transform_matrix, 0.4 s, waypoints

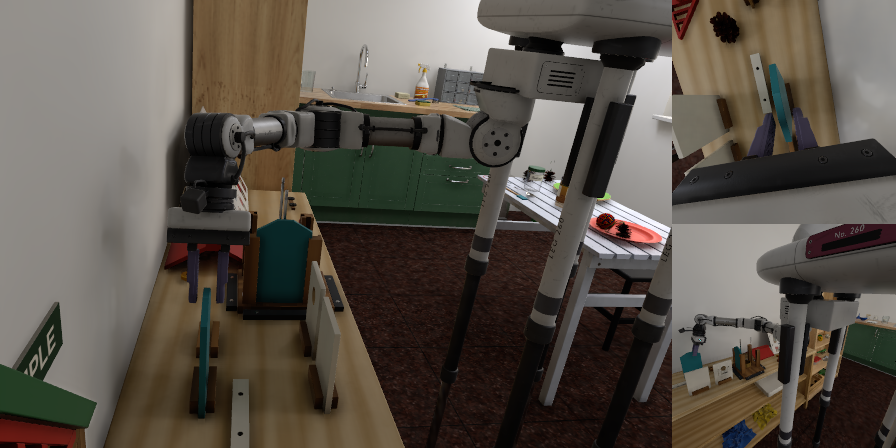R 796 316 160, 1 32 -95, 100 0 1, 26. Base. Camera 772 977 528, -21 -91 -35, -98 18 11
matrix: 0.000 1.000 0.007 0.796 0.948 -0.002 0.319 0.316 0.319 0.007 -0.948 0.160; gripper: 0.026
base: 0.000 0.000 0.000

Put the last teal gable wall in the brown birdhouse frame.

matrix: 0.002 1.000 0.001 0.796 0.946 -0.002 0.324 0.316 0.324 0.000 -0.946 0.160; gripper: 0.000
